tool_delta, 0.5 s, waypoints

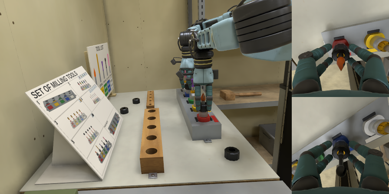R 191 261 1004, 0 100 0, 54 0 84, 37, tips 19 -26 131, 19 27 131, -19 27 131, -19 -27 131. L 183 260 704, 0 100 0, 23 0 97, 36, tips 19 26 131, 19 -26 131, -19 -26 131, -19 26 131. Base. Camera 376, -3 29 96, 100 9 0

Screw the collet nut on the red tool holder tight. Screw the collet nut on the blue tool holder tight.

R500500500500500501489t500506500i500490500m500494500r500510500 L500500502500500500491t500491501i500505500m500505500r500491501 B500500500
